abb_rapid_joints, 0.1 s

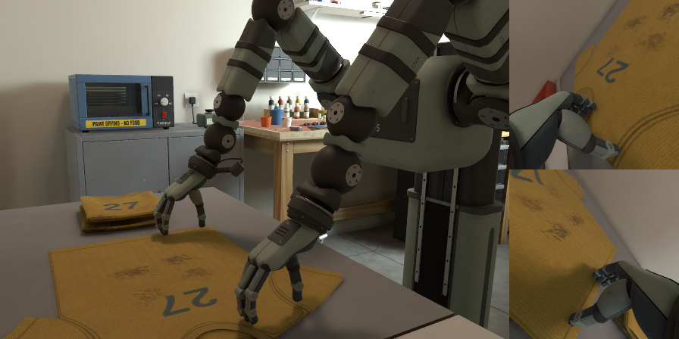R joints 132 -8 -3 115 -4 18 7, 519 -181 23, -3 0 -100, 100 0 -3, 69, tips 13 -1 105, 18 81 106, 3 80 105, -10 82 102. L joints 129 11 15 113 16 19 -6, 526 181 21, -2 0 -100, -100 1 2, 70, tips 13 2 105, 18 -81 106, 3 -81 105, -10 -81 102. Torso joints 668. Base. Camera 818 638 310, -49 -85 -19, -87 50 1
T_ROB_R: MoveAbsJ [131.9,-8.5,-2.7,114.7,-3.6,18.4,7.0], vmax, fine, tool0;
T_ROB_R: g_MoveTo 69.4;
T_ROB_R: Set_thumb [12.7,-1.5,104.7];
T_ROB_R: Set_index [17.6,80.7,105.8];
T_ROB_R: Set_middle [3.4,80.5,105.2];
T_ROB_R: Set_ring [-10.4,81.5,102.2];
T_ROB_L: MoveAbsJ [128.9,11.3,15.2,112.5,16.5,18.6,-5.5], vmax, fine, tool0;
T_ROB_L: g_MoveTo 70.1;
T_ROB_L: Set_thumb [12.7,1.9,104.7];
T_ROB_L: Set_index [17.6,-80.6,105.5];
T_ROB_L: Set_middle [3.5,-81.0,105.2];
T_ROB_L: Set_ring [-10.4,-81.3,102.1];
Set_torso [667.8];
Set_base [0.0,0.0,0.0];

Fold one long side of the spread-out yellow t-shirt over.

T_ROB_R: MoveAbsJ [131.3,-8.5,-2.7,114.5,-3.6,18.9,7.0], vmax, fine, tool0;
T_ROB_R: g_MoveTo 69.7;
T_ROB_R: Set_thumb [12.8,-1.8,104.7];
T_ROB_R: Set_index [17.6,81.2,105.7];
T_ROB_R: Set_middle [3.4,80.6,105.2];
T_ROB_R: Set_ring [-10.5,81.8,102.3];
T_ROB_L: MoveAbsJ [128.5,11.2,15.2,112.4,16.4,18.9,-5.5], vmax, fine, tool0;
T_ROB_L: g_MoveTo 70.3;
T_ROB_L: Set_thumb [12.9,2.2,104.6];
T_ROB_L: Set_index [17.6,-80.8,105.0];
T_ROB_L: Set_middle [3.4,-80.8,105.2];
T_ROB_L: Set_ring [-10.5,-81.1,102.1];
Set_base [0.0,0.1,0.0];
